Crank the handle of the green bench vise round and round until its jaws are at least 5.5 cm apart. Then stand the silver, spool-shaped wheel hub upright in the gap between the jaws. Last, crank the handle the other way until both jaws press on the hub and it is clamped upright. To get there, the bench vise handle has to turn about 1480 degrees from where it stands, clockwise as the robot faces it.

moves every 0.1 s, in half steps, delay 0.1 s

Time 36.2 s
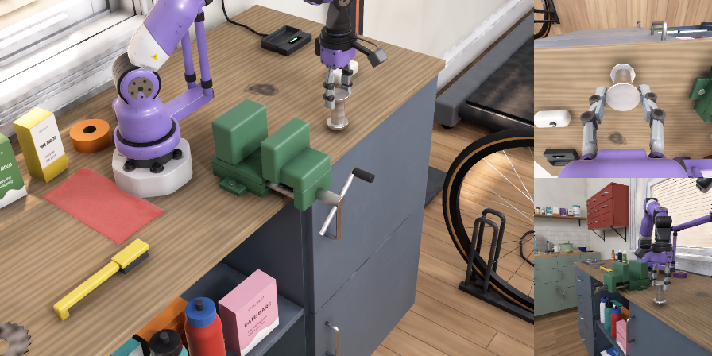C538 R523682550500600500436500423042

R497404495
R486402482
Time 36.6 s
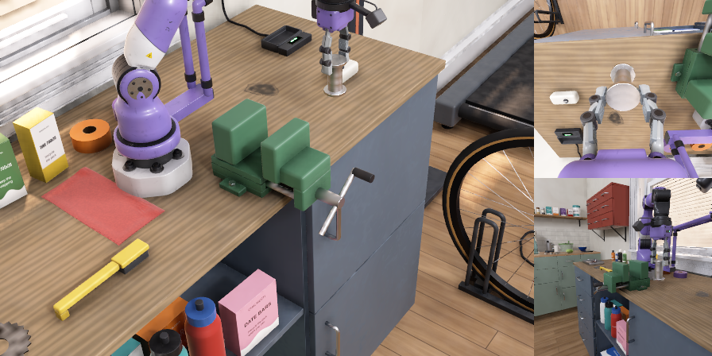C538 R520661547500600500436500423042

R445450436
R437472426
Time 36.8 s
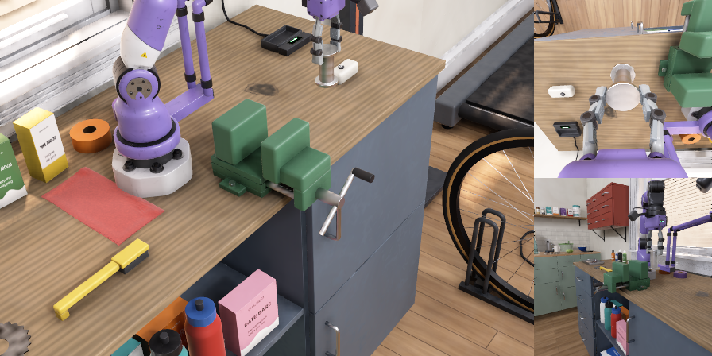C538 R515654541501600500436501423042

R434488424
R433498422
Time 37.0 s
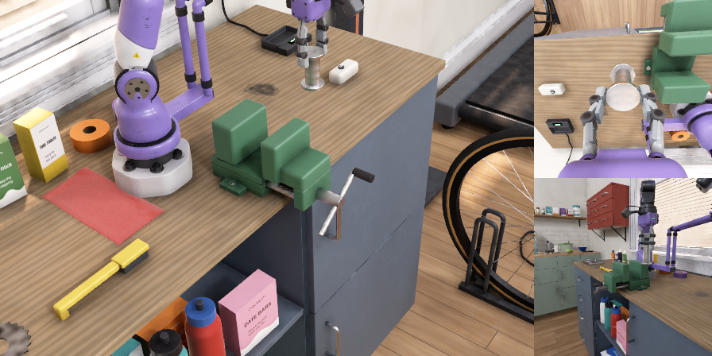C538 R508651533501600501436501423042

R431500424
R433500425
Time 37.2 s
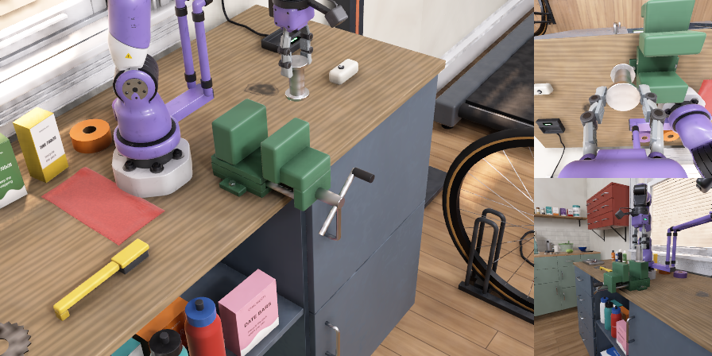C538 R500651524501600501436501423042

R439500430
R454500446
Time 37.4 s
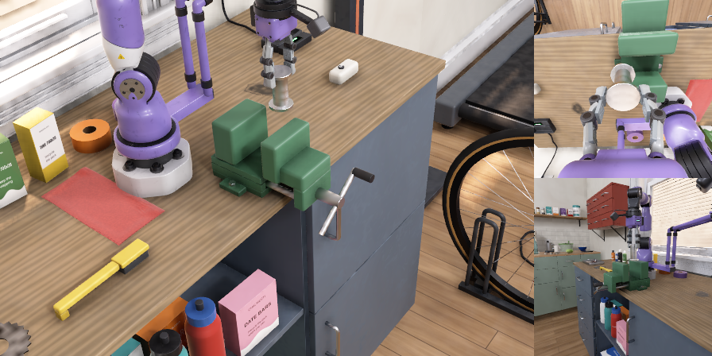C538 R493651516501600501436501423042

R471500466
R488502484
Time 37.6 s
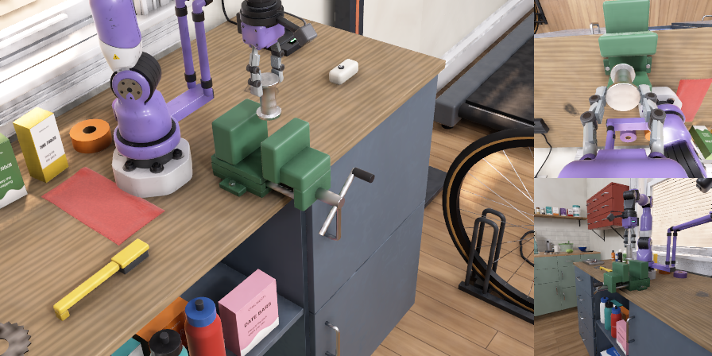C538 R489651511500600500436501423042

R497502495
hold
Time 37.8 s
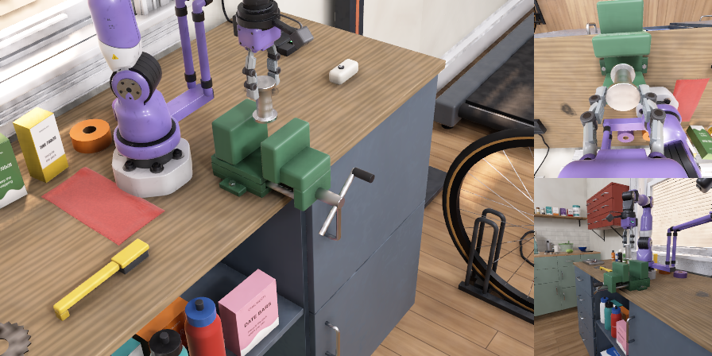C538 R488651510500600500436500423042

hold
R500514500
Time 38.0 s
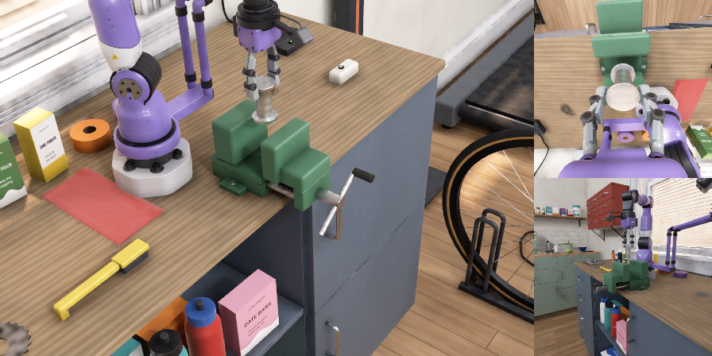C538 R488651510500600500436500423042

R500532500
R500556500
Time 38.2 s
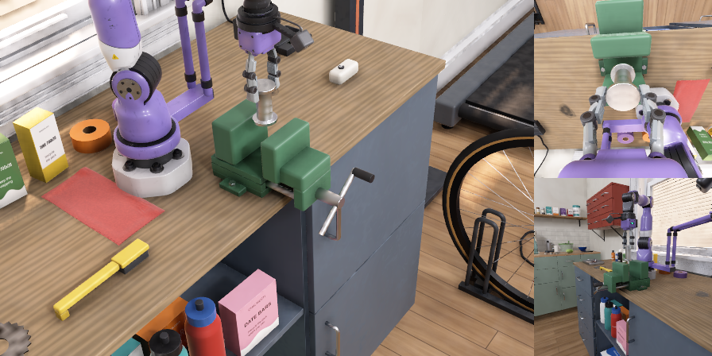C538 R488654510500600500436500423042

R500574500
R499576502
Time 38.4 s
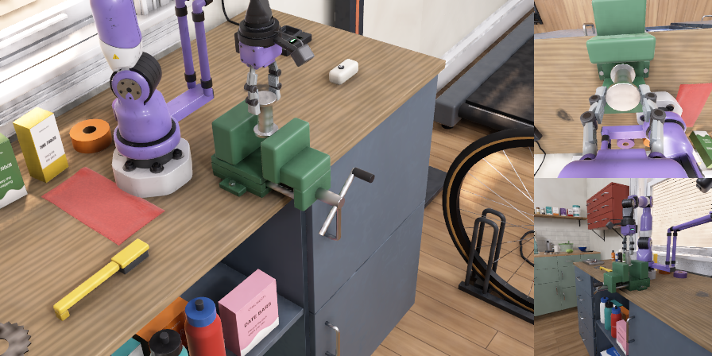C538 R488661510500600500436500423042

R497566500
R498546499
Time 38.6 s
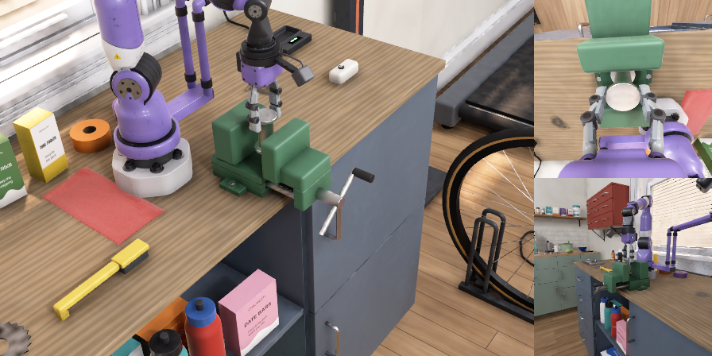C538 R488670510500600500436500423042

R500526500
R500510500
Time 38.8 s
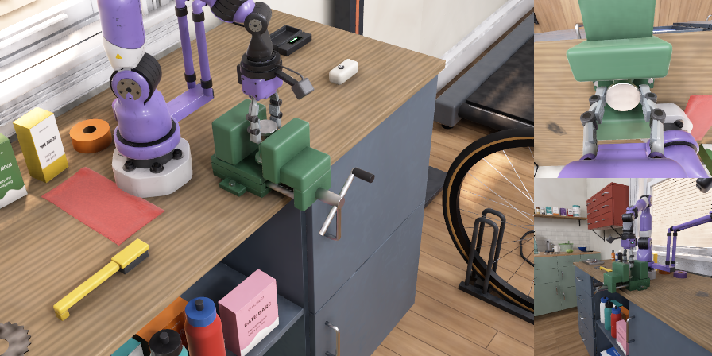C538 R487674510500600500436500423042

R500502500
hold
hold
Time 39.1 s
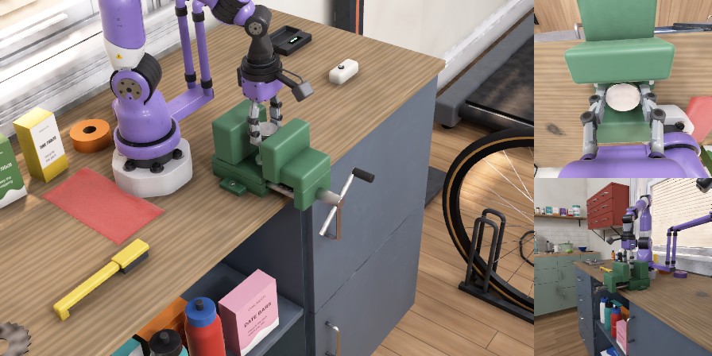C538 R487675510500600500436500423042

R500502500500500500518
hold
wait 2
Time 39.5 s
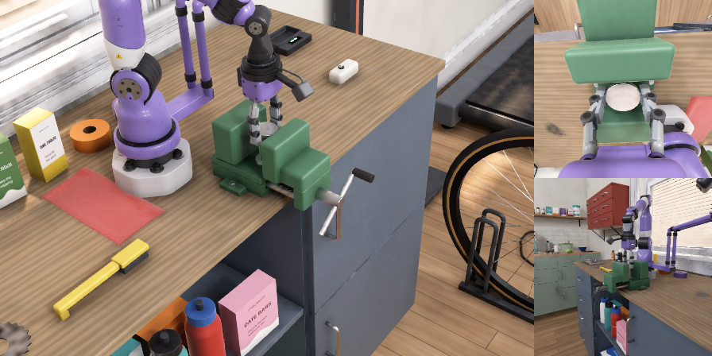C538 R487675510500600500436500423043

hold
hold
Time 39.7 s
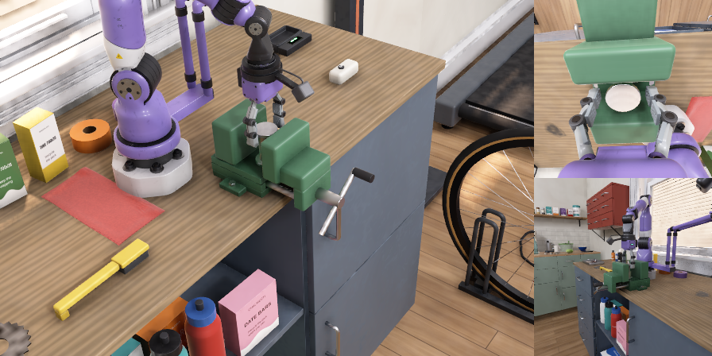C538 R487675510500600500436500423060

R504482498
R514450493
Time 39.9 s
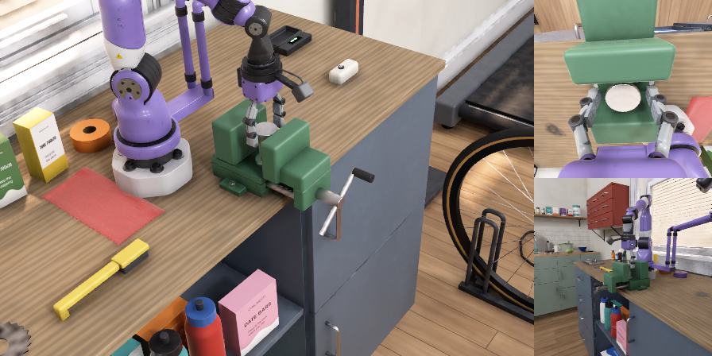C538 R487675510500600500436500423060

R537440482
R572456467500500497500
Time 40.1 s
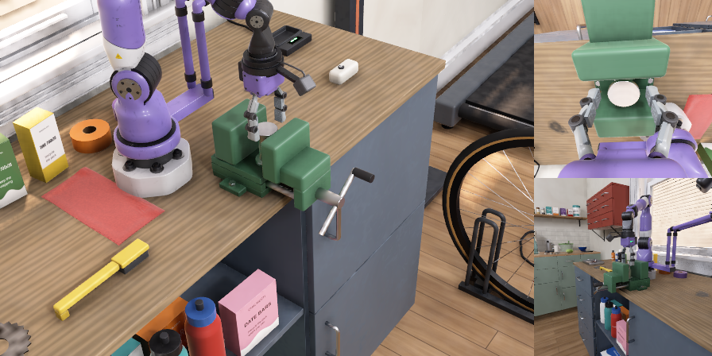C538 R489670509500600500436500423060

R595476456
R603492452
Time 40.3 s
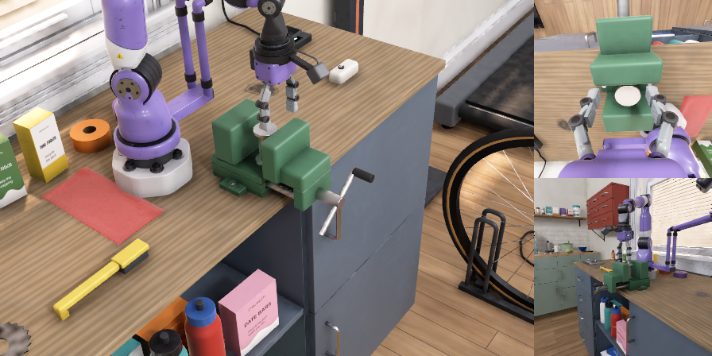C538 R496664506501600500436500423060

R606500452498500496500
R606504452
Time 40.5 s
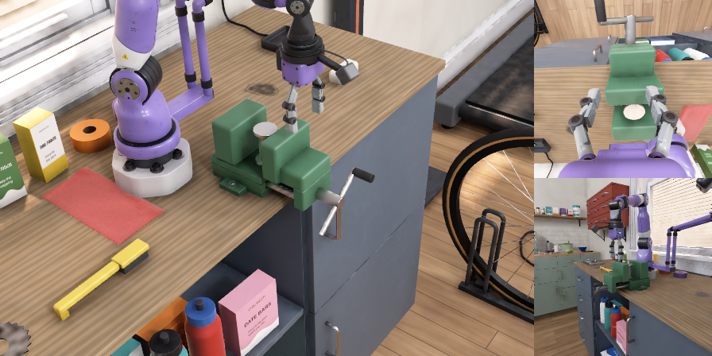C538 R507663500500600500436500423060

R596522454500500497500
R581552462504500498500
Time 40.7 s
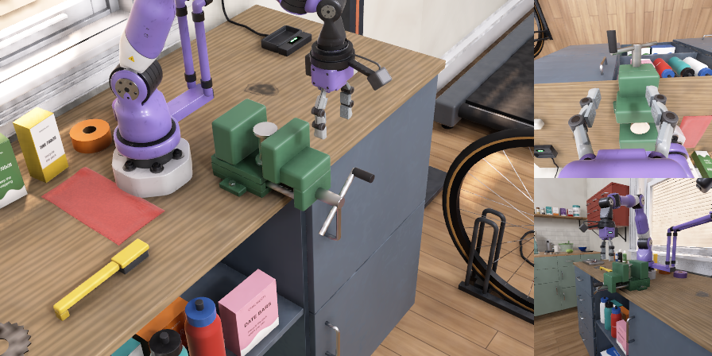C538 R519663495501600500436501423060

R556578475507498501500
R526592488510498504500
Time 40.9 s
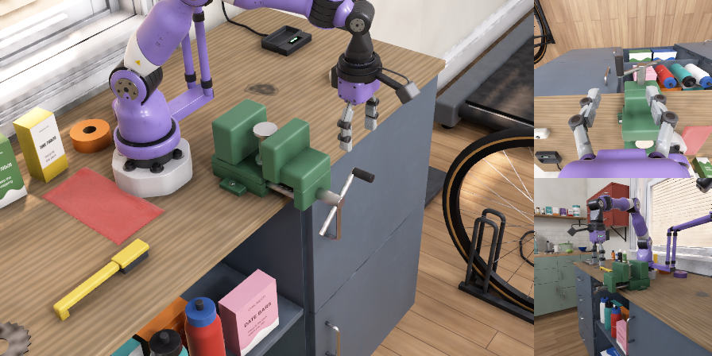C538 R528668491501600501436502423060

R507584498509500502500
R502560501507500501500
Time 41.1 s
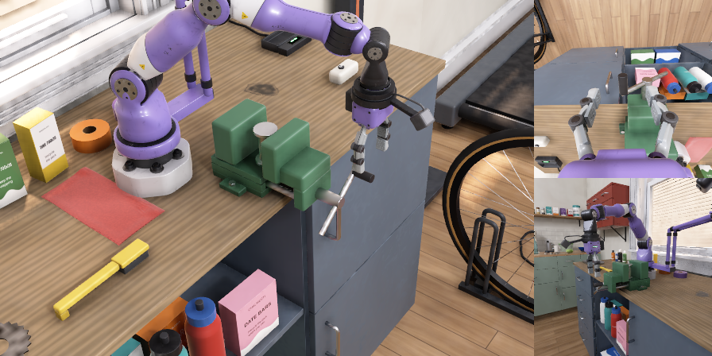C538 R531678489499600505437503423060

R500534500
hold
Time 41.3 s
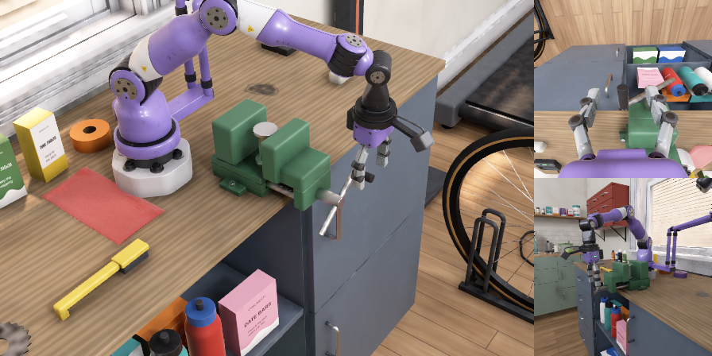C538 R531686489498600508437505423060

R500502500
hold
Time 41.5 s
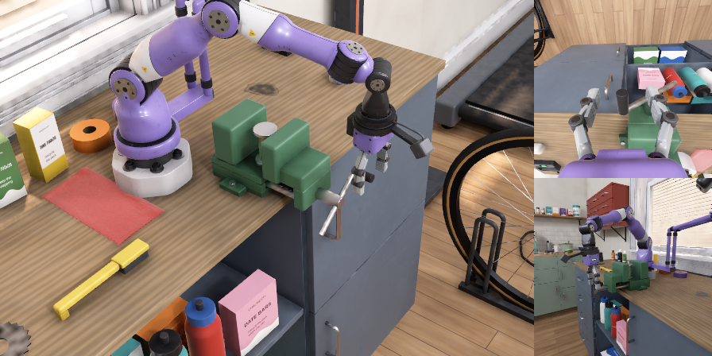C538 R531687489498600509437505423060

hold
R500500500500500500460
R500500500500500500460
R500500500500500500460
hold
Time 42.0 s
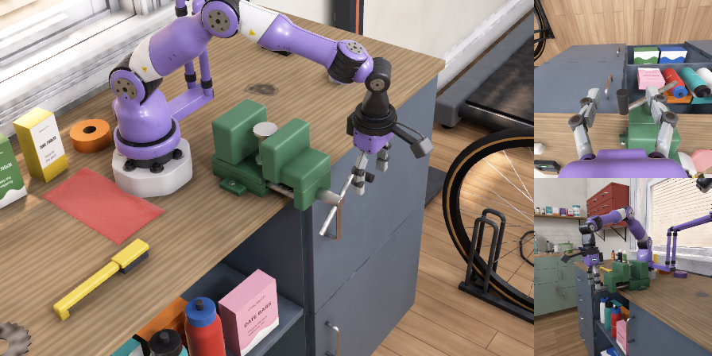C538 R531687489498600508437506423060

hold
R500500500500500500460
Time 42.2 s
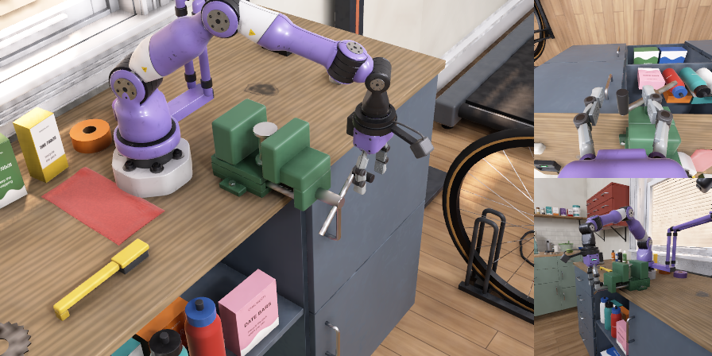C538 R531687489498600508437506423043

R500500500500500500477
hold
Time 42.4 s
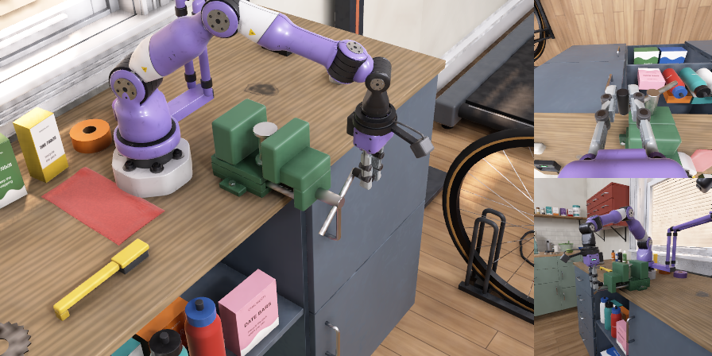C538 R531687489499600508437506423016

hold
R498502499500500500494
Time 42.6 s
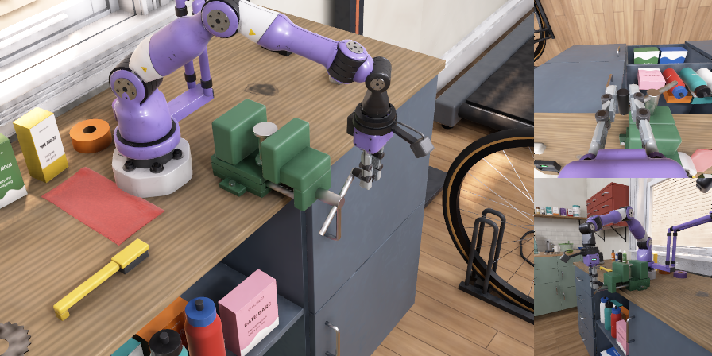C538 R531687489499600508437506423016

R502506504500500503500
R509512514500500506500
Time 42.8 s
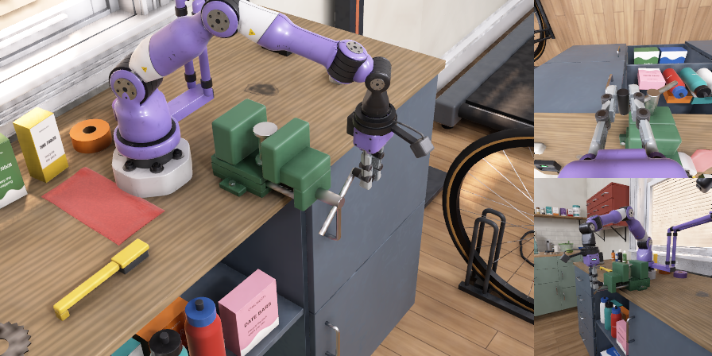C538 R531687490498600509437506423016

R512526516502500507500
R509542514503500508500
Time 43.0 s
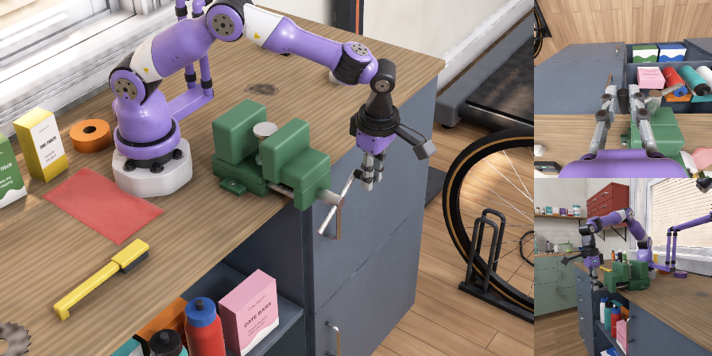C538 R532689491495600508437503423016

R500566503505496510505
R488594489508490509492
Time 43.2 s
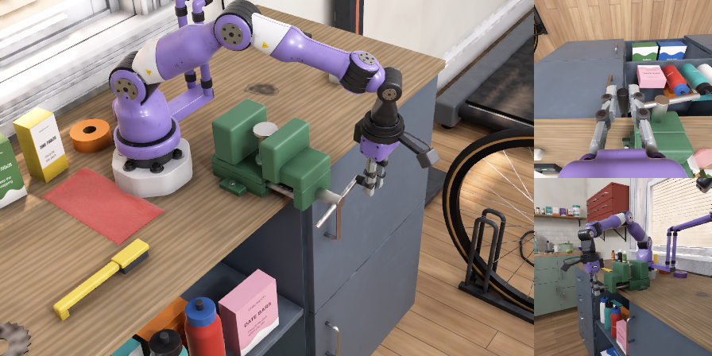C538 R533694492491599509437502422016

R470596468509488508500
R457572452510486504500
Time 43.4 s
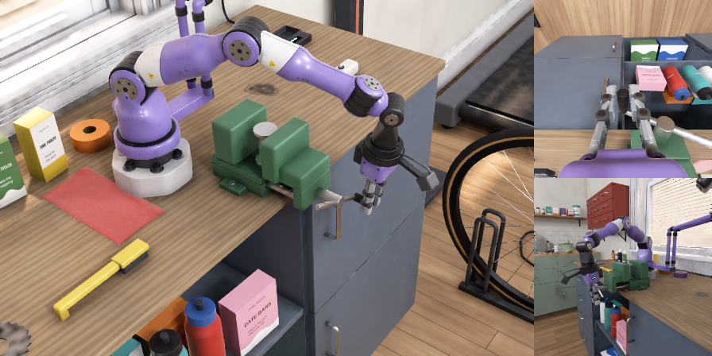C538 R531705490488599512440502420016

R446536440508488499500
R437498426507496498500
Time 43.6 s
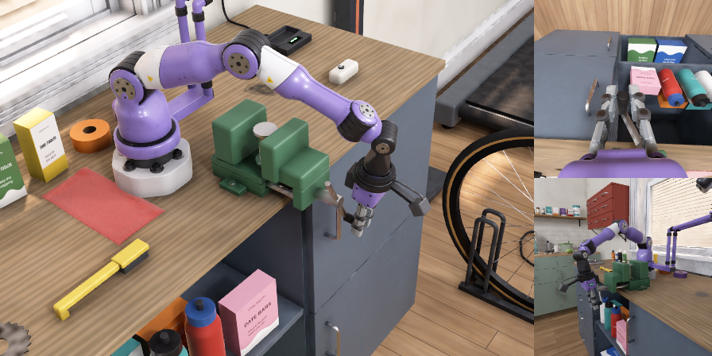C538 R526711484487598515443505418016

R439470427504504495500
R448456441499514492500
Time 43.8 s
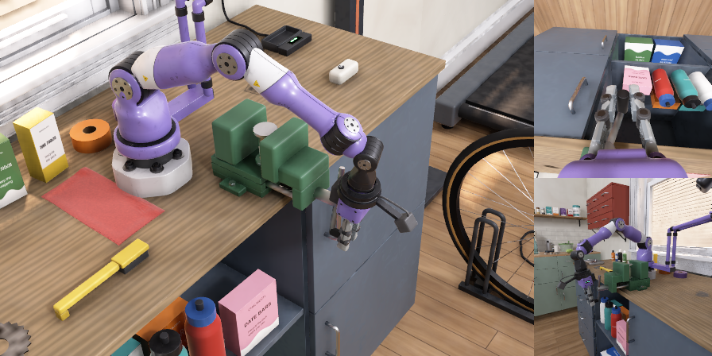C538 R519710476489598517443508418017

R466442463495514490500
R485426487491508492500
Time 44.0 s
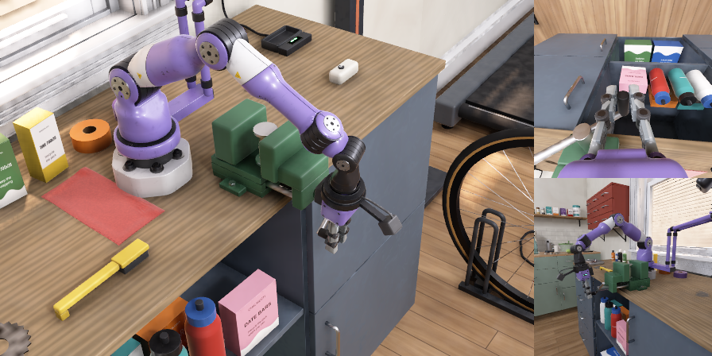C538 R515704471494598517438510422016

R503410508491502492504
R520398528492500493500
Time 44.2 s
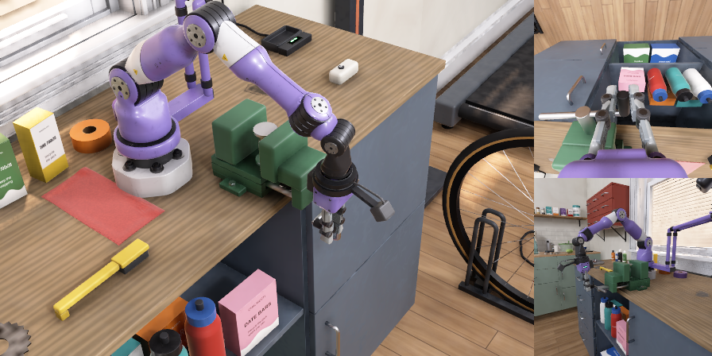C538 R513696469497599513437508423015

R537416549494500495500
R548452563
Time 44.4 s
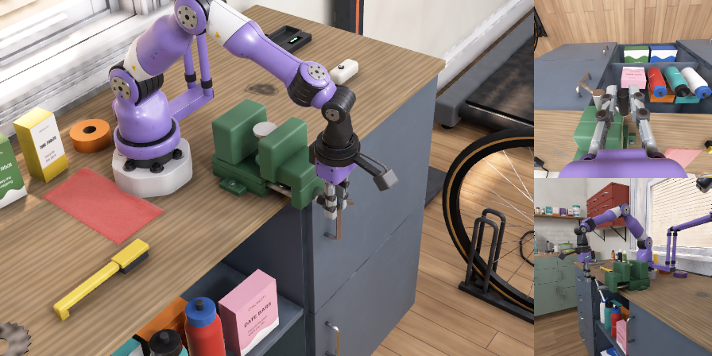C538 R516685473500600510437507423016

R556488573498500499500
R562522578500500500500
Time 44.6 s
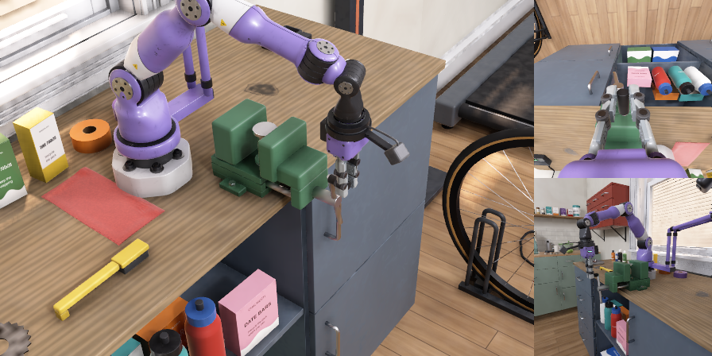C538 R522681480500600508437506423016

R554542569503500503500
R539552550503500508500
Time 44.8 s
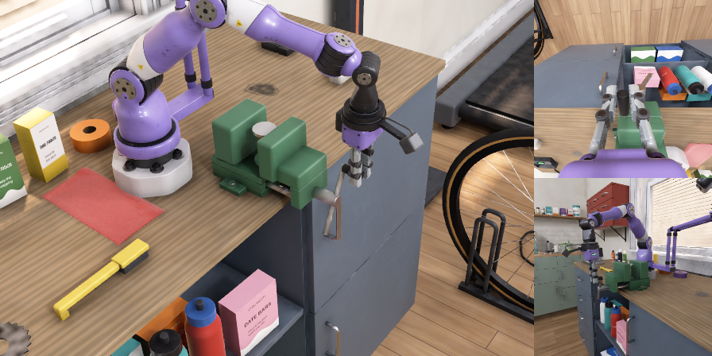C538 R528685489498600508437505423015

R517566526505498512500
R502586504508496512500
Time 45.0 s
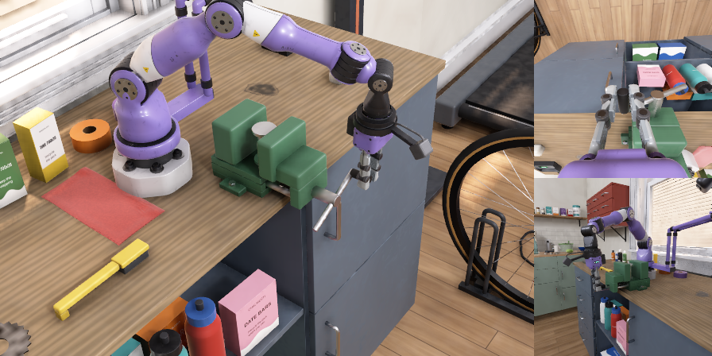C538 R531691493494599509437503423016

R483598483511490509500
R468594464510484506500
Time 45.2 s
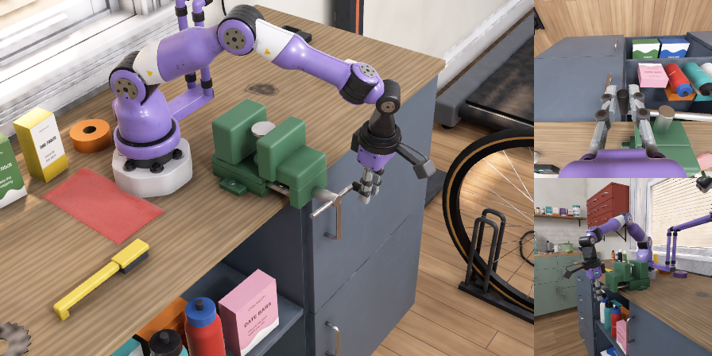C538 R531701493489599512438503422016

R454564446509484502500
R442522433507490498500
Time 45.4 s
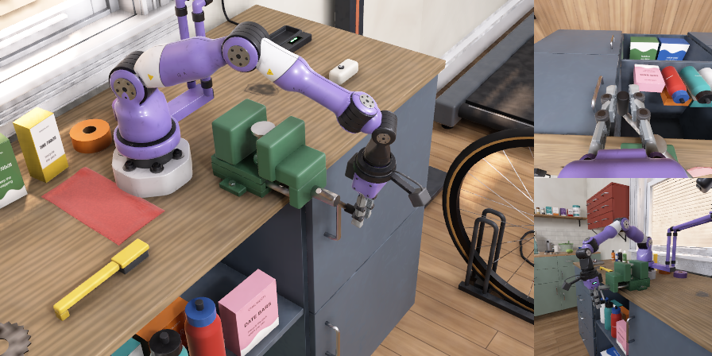C538 R527710488487598515443505418016

R436488425505500497500
R437464426502510494490
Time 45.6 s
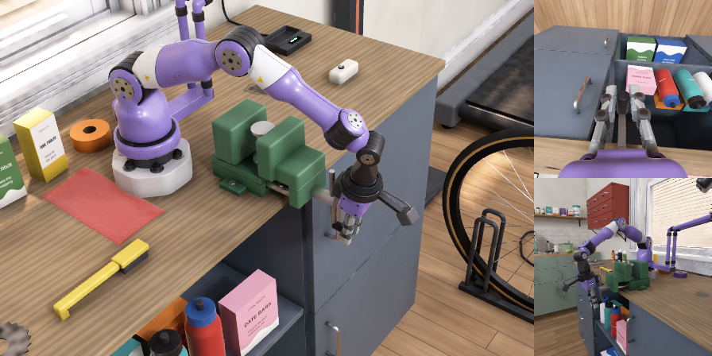C538 R520712480488598517444508417016

R452452445498514493500
R471440469494512492500
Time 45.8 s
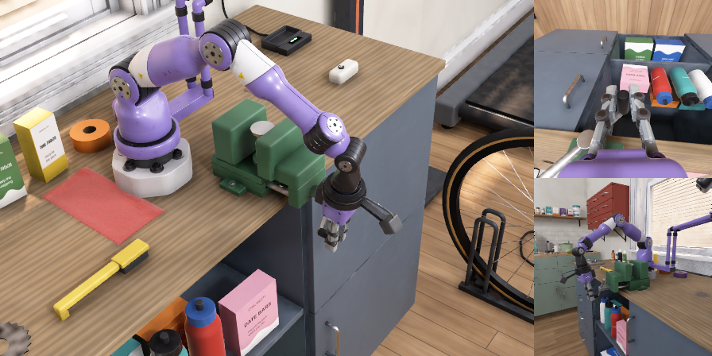C538 R514707473493598518440511420016

R491422492491508492500
R508402512488504492504
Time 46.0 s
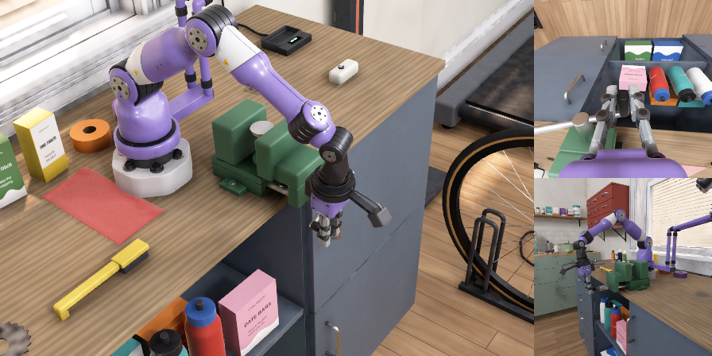C538 R512700471497599515437510423016

R525402535491500492500
R540426551495500496500
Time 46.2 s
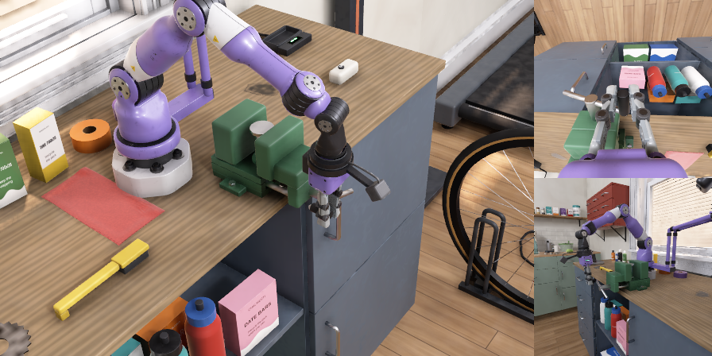C538 R513689473499599511437508423016

R550462565498500499500
R560500577
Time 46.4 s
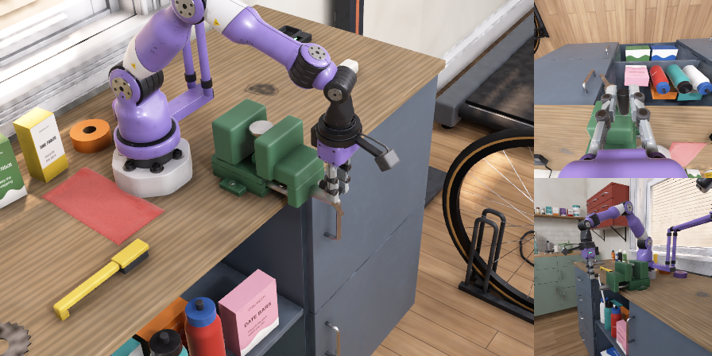C538 R518682479499600509437506423015

R560528577503500500500
R550544565502500504500
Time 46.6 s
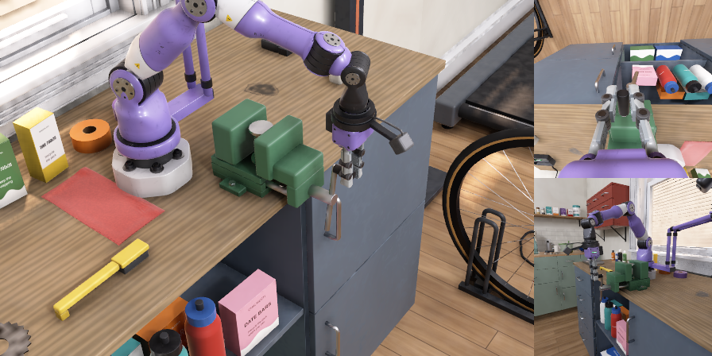C538 R524683487499600508437506423016

R533554545503500508500
R514570520506498511500
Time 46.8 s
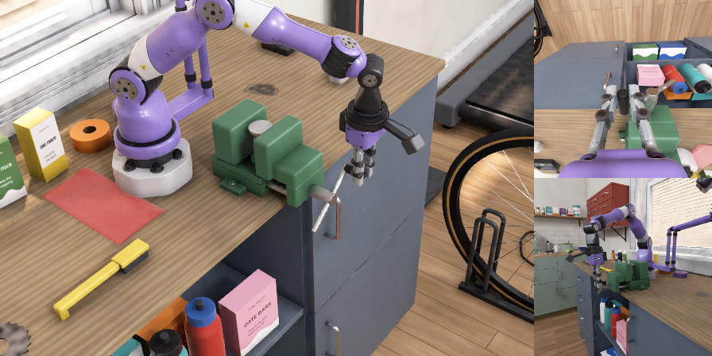C538 R529688493496600508437504423016

R497586497509494511500
R482602479511486509500
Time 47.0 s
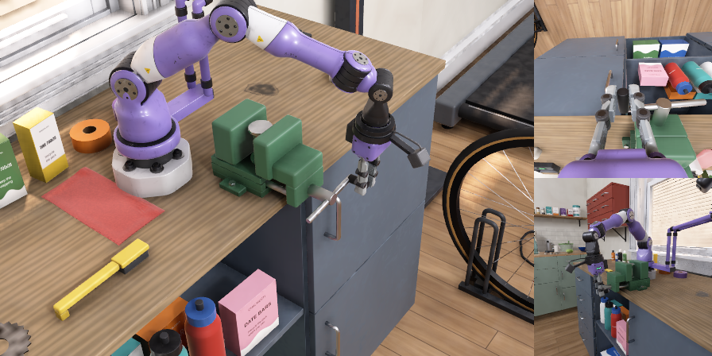C538 R530697494492599511437503422016

R463588457510484506500
R452552445508488499500
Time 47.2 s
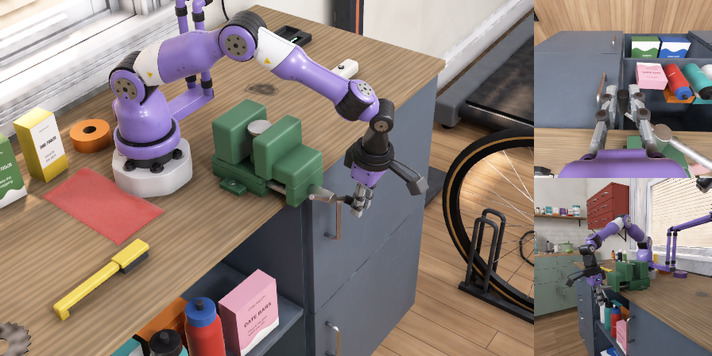C538 R527707491487598514441504419016

R446520440507494498500
R446492440504498498500
